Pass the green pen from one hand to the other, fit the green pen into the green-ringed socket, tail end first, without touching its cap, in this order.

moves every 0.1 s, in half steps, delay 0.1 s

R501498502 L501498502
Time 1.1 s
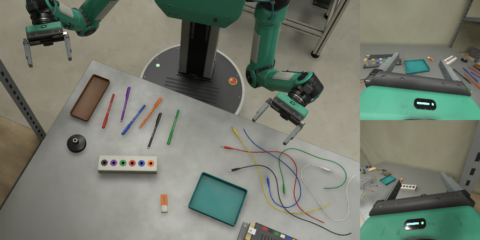C565 R417788435526509404404496473110e422862533 L589809387434508426426505567110e604876483

R501494502 L501494502
R501482502e500484500 L503482501e500484500
R503464501e502466499 L503466501e499466503
R503450503e499454498 L503452503e500454500
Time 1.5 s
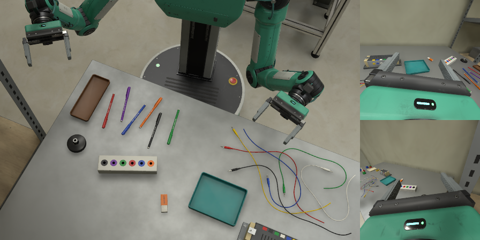C565 R417785435526509404404496473110e421861533 L589806387434508426426505567110e604875482

R503442503e492450495 L501444504e503454490
R501448502e492452496 L501448502e501456491
R501454502e497456499 L500454500e500456496
R501456502e500458500 L503456501e500458500
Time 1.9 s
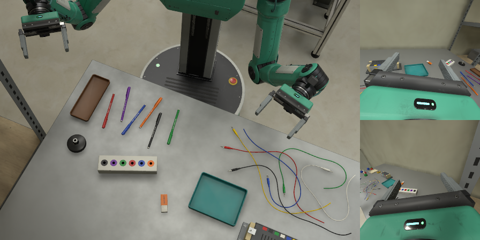C565 R417775435526509404404496474110e420851533 L589796387433508426426505567110e605865481

R503454503e502458499 L503456503e500458500
R503454501e499458498 L503456503e500458500
R503458501e502460499 L501460502e499458503
R501468502e510464505 L501468502e495460510
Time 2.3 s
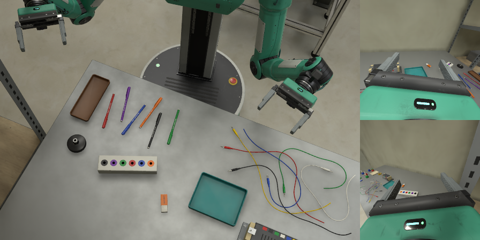C565 R417765435526509404404496474110e420842533 L589787387434508426426505567110e605856481

Re511480507 Le493476511
hold
hold
hold
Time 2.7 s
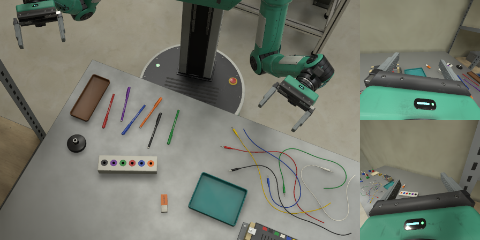C565 R417763435526509404404496474110e422837534 L589784387434508426426505567110e604851483

hold
R517506494504502500500
R533518486511504500500
R559536474519508499500 L503498501
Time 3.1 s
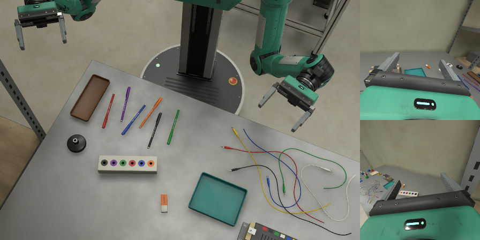C565 R420765433525512404403497475110e422837533 L589784387434508426426505567110e604851483

R577552465528512500500
R587558464534514500500e496494465
R587558470536516500500e496494448
R585556475535516498500
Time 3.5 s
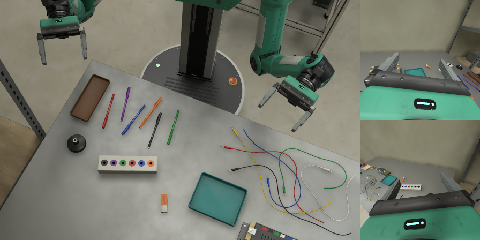C565 R436777426515534407401502485110e421837527 L589784387434508426426505567110e604851483

R582556480536516500500
R582556485536514500500
R581556489536514500487e501482423
R583554493537514497500e479464425
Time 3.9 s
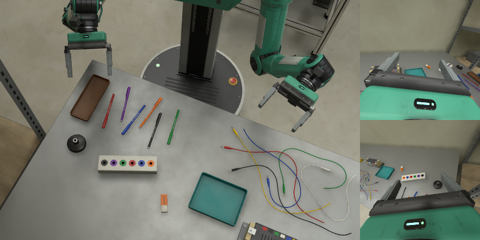C565 R453790421505556418400505498100e422835512 L589784387434508426426505567110e604851483

R580556496538514499483e465448423
R579558501536514500500e473446420
R582560502536514500487e491452416
R585560505537514497500e504456413
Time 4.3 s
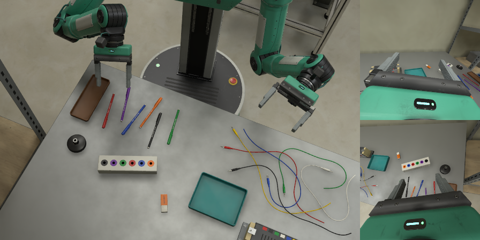C565 R469802421496576435401505511070e417824496 L589784387434508426426505567110e604851483

R588562508537514497487e518460415
R590566512537514497500e524462419
R590568514535512498487e523458423
R589570516527510499500e524460432
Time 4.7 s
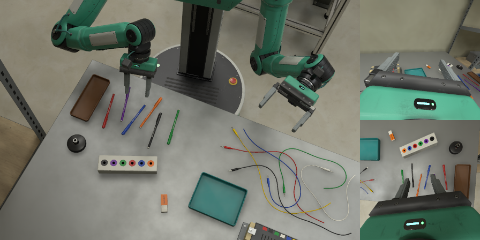C565 R485814422492589454402502521047e420818483 L589784387434508426426505567110e604851483

R589572516521508499486e525466442
R587574517e524470451
R585576516e524470455
R577582519e523472459
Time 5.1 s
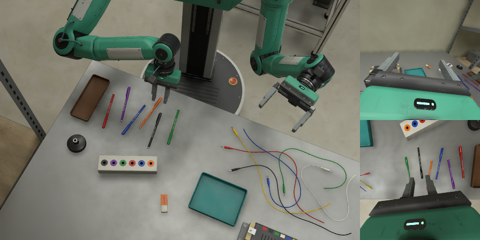C565 R505832424489593466404499527030e427809467 L590784387434508426426504567110e604851483

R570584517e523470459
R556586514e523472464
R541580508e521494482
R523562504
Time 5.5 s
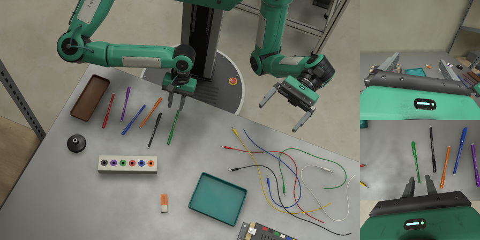C565 R516848426489593465404499527030e431804461 L590784387434508426426504567110e604851483

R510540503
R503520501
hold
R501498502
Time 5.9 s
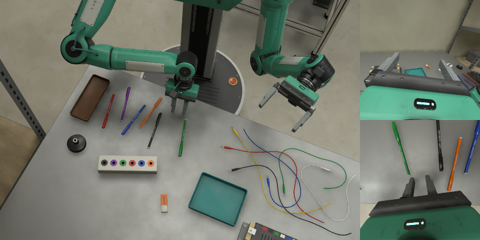C565 R518856426490593466404500526030e433807461 L589784387433508426426505567110e604851483

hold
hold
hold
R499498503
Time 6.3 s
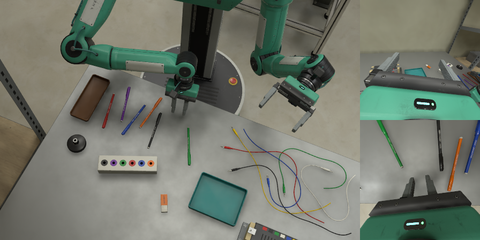C565 R518856426490593466404500526030e433807461 L590784387433508426426504567110e604851483

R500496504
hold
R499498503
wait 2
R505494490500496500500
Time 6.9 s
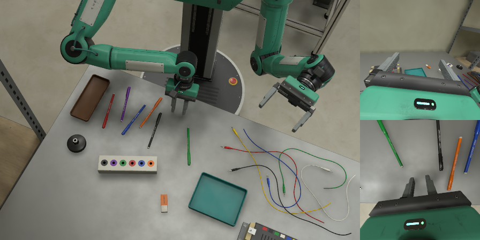C565 R518856426490593466404500526030e433807462 L590784387433508426426504567110e604851483

R513492476500490500500
R524490455500480500500
R533494439498472501500
R533500434497472499500
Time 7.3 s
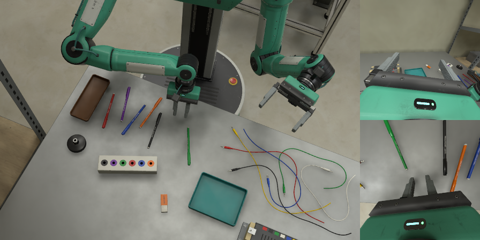C565 R521855421493594465402500519030e434805459 L589784387434508426426505567110e604851483

R530506442497474499500
R522506460497482499500
R513506476498490501500
R507502489
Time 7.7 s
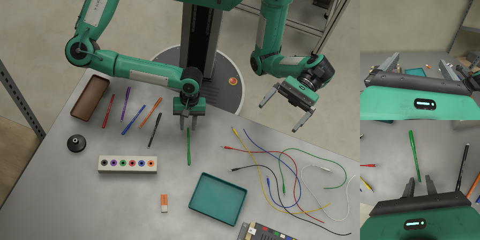C565 R527856408500593463400500501030e439801454 L590784387433508426426504567110e604851483

R501500497499498498500
hold
hold
R499506498 L488504502503502501500
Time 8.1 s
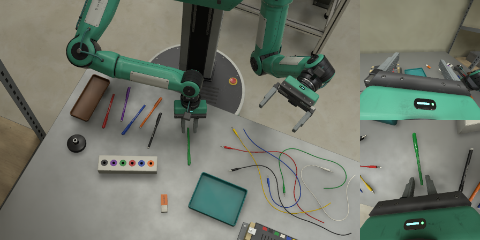C565 R528856407501593463400500499030e439801454 L590784387433508426426504567110e604851483

R497512492498502501500 L477512500507506502500
R497516492 L461522497512512504500
R498516494 L447528496517516505500
R497512499 L437532496521520505500
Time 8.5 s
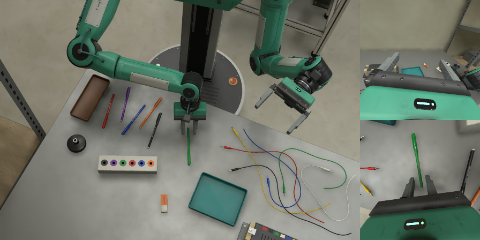C565 R528858406500593463400500500030e440802455 L585787387430511429429500570110e603851483

R498506501500500500470 L435536496524522506500
R499502503 L435536496524522506500
L437534497524522506500
L440532499525522506500
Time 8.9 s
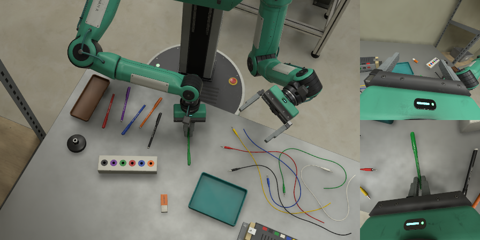C565 R527860405500593463400500500007e440803455 L572794385420518443440485579110e600850480

L441532501525522506500
L441530501524524506500
L442530500524524506485
L442528500525522506500
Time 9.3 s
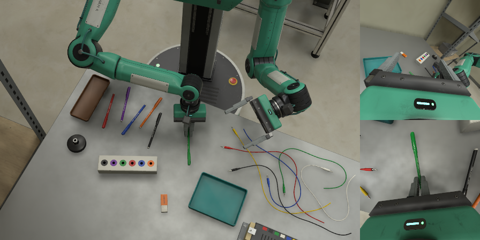C565 R527860406500593463400500500007e440803455 L559802385411523460455468583110e598849476

R499498503 L443528502525522506480
R498484501498500501500 L443526502524522506500e474490475
R494464500496496500500 L444528504524522506486
R482440496486488497500 L444524504524522506500
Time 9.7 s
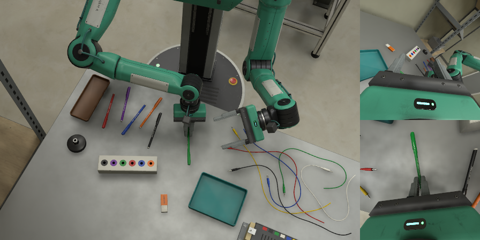C565 R527858405500593462400500500007e439802455 L546809384404524482472449581070e592847471

R469428490478482493500e438460510 L442526504524522506485
R458430490475480490500 L439524503524522506500
R451438488475478490500 L439526503523522504485
R446448488476478492500 L438524506525522504500
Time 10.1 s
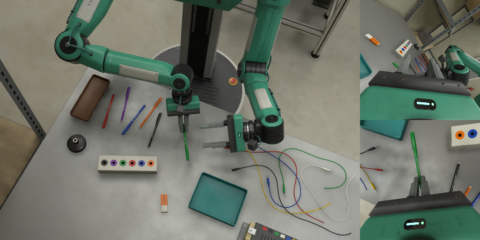C565 R520845404510586449401504487007e424794459 L534815384402520502488434574041e587844466

R445452488474478493500 L435524509525522506500
R443456489474478493500 L433522510524522506500
R438460489474480493500e420472561 L429522511524522506500
R438464489476480492500e427470563 L434516511519516506500
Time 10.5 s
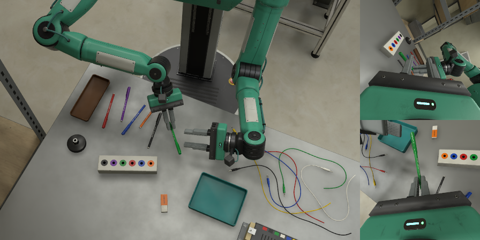C565 R510836401522576438404505472007e412790467 L522820386403515519500423563036e582842463

R443468489480482492500 L443512514512512504500
R455474493485486495500 L460506513504506500500
R471484496490492497500 L476504509502502499500
R486492497
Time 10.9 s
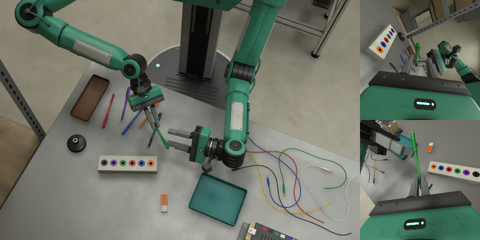C565 R497829399534564431409504459007e398784481 L509823388405510530508417555036e575840461

R497496499497500499500 L499500503
hold
L503498501
hold
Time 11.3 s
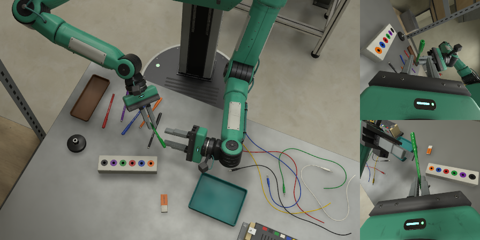C565 R496829398535563430409504458007e397785482 L508823388405510530508417555036e575840461

hold
L503496501
R505498502 L505496502
L505496502
hold
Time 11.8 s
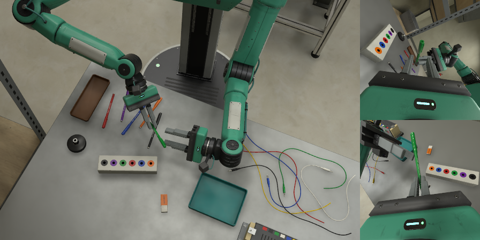C565 R496829398535563430409504458007e397785482 L508823388405510529508417555036e575840461

hold
L494502507
L485508512
L475512518e498504511
L469512520498498501500e508506510
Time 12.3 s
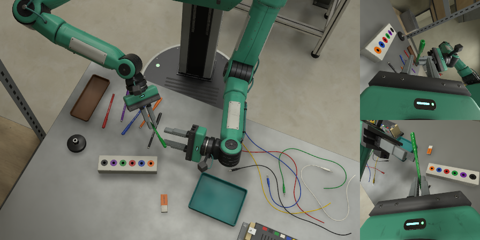C565 R496829398535563430409504458007e397785482 L507824389405510530508417555036e575840462

L468510518e503504508
R503500501 L473506514500500500490
L478502510
L486500507
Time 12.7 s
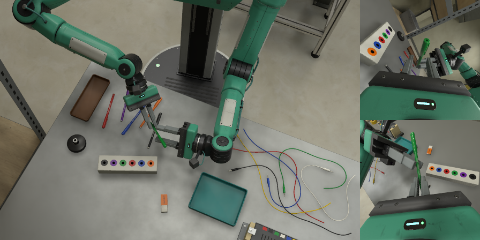C565 R496829398535563430409504458007e397785482 L499826393405510529508417555026e574841465

hold
hold
L503498501500500500474
hold
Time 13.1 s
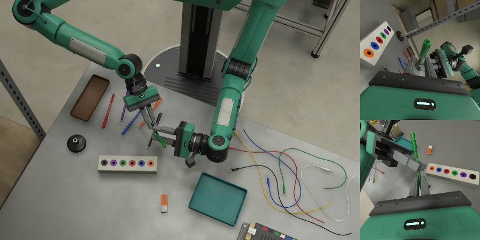C565 R496829398535563430409504458007e397785482 L498826393405510529508417555026e574841465

hold
hold
R503498501500500500524
hold
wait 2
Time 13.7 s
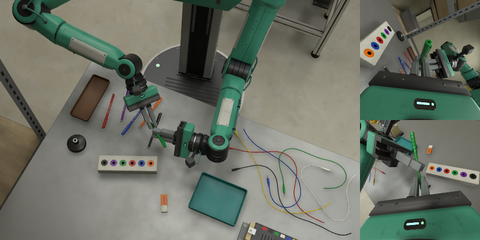C565 R496829398535563431409505458007e397785482 L498826393405511529508417555007e574841465

hold
hold
hold
hold
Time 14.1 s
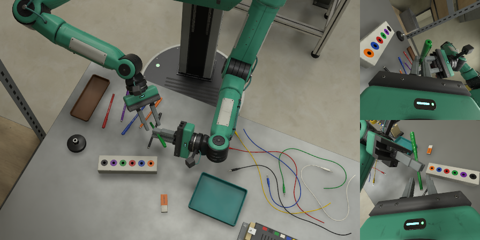C565 R496829398535563431409505458031e397785482 L498826393405510529508417555007e574841465

R501496502498500501505 L501498502498500501500
R497490510 L495496498493500498500
R492482520 L487494494488500496500
R485468535 L476494487480502492500
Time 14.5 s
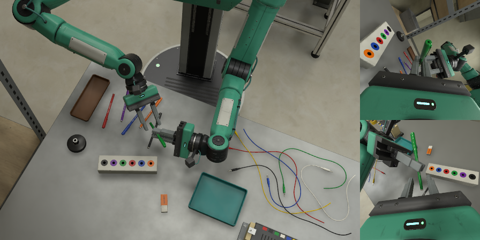C565 R496828399535563430409504458036e396784483 L497826393405512529507419558007e573840464

R479458546e471468530 L469494484472502489500
R474452552 L464492483465502487500
R474452552 L466494483465502487500
R477454549 L470496481465504487500
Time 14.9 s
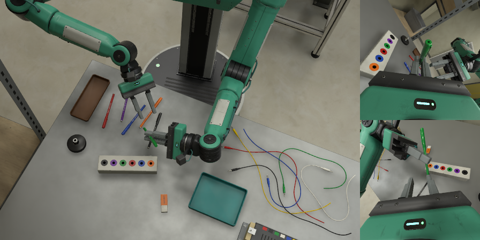C565 R491819409535562430409504458036e390778491 L490825389407525527503432573007e572837457

R482460543 L472498482467502486500
R488470532 L472498482467502486500
R493480522 L470498483467502486500
L470500481465502487500
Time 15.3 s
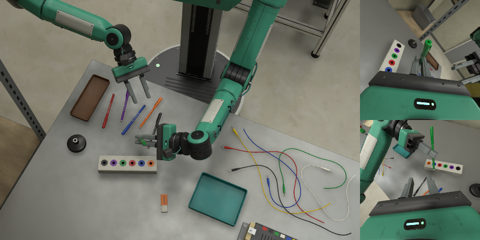C565 R487812417535562430409504458036e386774497 L483825385411540521499451587007e571833451

L472502481466502489500
R503498501 L472504481466504489500
L470506481467504486500
L470514481467502486500
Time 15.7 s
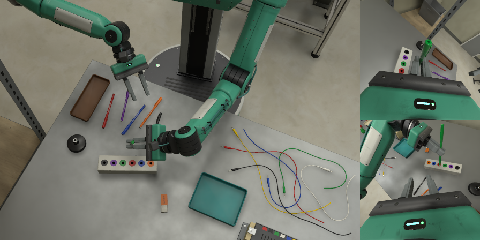C565 R487812417535563430409504458036e386773498 L476826381415552512498474597007e570829447

L472518481468502488500
L477526485471502489500
L485528488476502492500
L492528495485500495500
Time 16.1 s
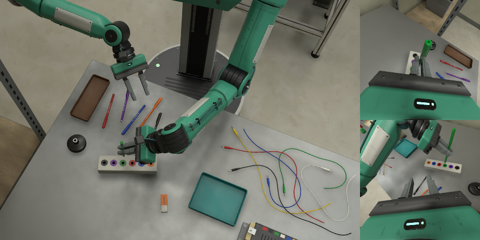C565 R487812417535562430409504458036e386773498 L471830377420560503499494600007e568827446

L497524499
L500512500
L503504501
hold
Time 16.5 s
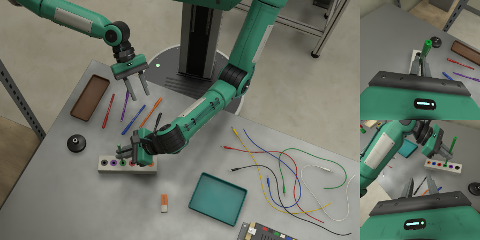C565 R487812417535563430409504458036e386773498 L469836376421562499499500600007e568828446

hold
hold
L503502501
L502506499
L502508499
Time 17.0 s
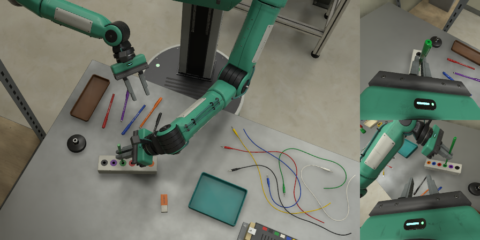C565 R487812417535563430409504458036e386773498 L469836376421562499499500600007e568828446

L503508501
L503508503
L503510503
L503510501
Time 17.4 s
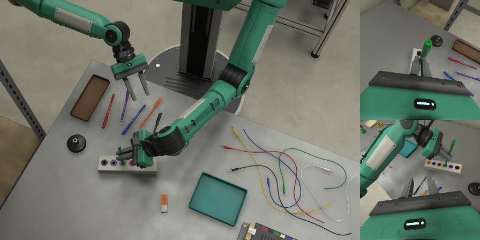C565 R487812417535563430409504458036e386773498 L469839376421562499499500600007e568828447

L503510501
L503508501
L503510501
L503510501
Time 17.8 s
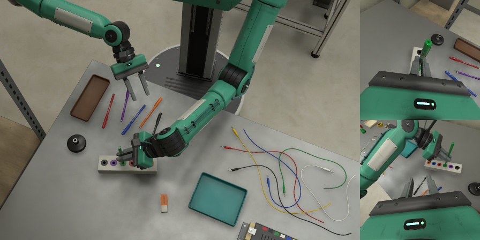C565 R487812417535563430409504458036e386773498 L469841376421562499499500600007e568829448

L503508501
L501508502
L501508502
L503508501
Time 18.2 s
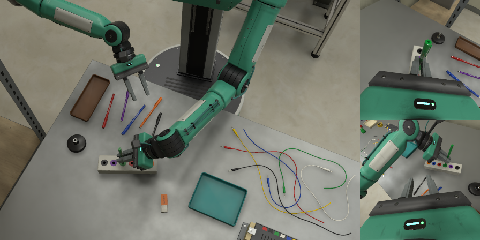C565 R487812417535563430409504458036e386773498 L469844376421562499499500600007e568829448

L503508501
L503510501
L503510503
L503508503
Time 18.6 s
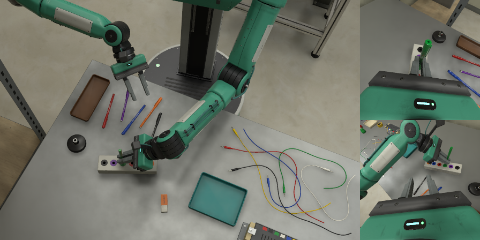C565 R487812417535563430409504458036e386773498 L469846376421562499499500600007e569830449

L503506501
L503506501
L503508501
L503512501
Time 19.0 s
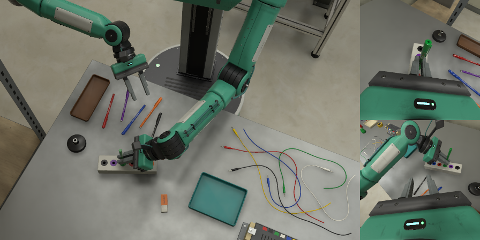C565 R487811418535562430409504458036e386773498 L470847376421561499499500600007e569830449

L503516501
L502498499500500500500
hold
hold
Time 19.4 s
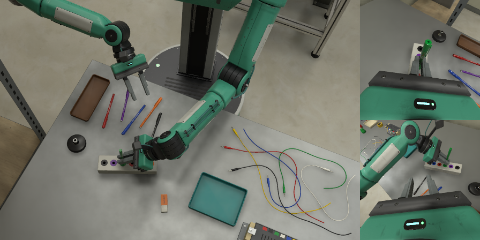C565 R487812417535563430409504458036e386773498 L469847376421561499499500600007e568830449

L501498504
hold
hold
L503500501500500500533
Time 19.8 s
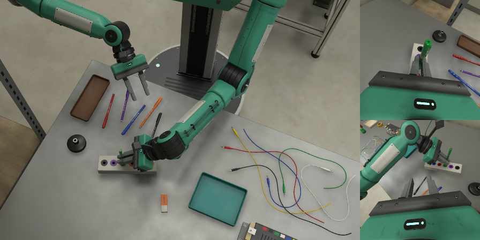C565 R487812417535563430409504458036e386773498 L469847376421561499499500600007e569830449

hold
hold
hold
L503494503
